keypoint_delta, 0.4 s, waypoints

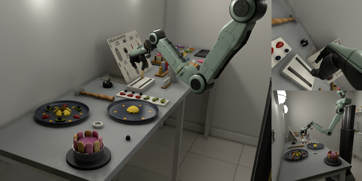R 36 531 1756, 13 90 41, -89 -8 45, 15, tips 19 32 149, 20 80 151, 8 52 89, -13 49 80. Base. Camera 672, 1 36 93, 100 -3 0

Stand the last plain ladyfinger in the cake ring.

R521518620499500500508501498t500500500i500499500m500500500r500500500 B500500500
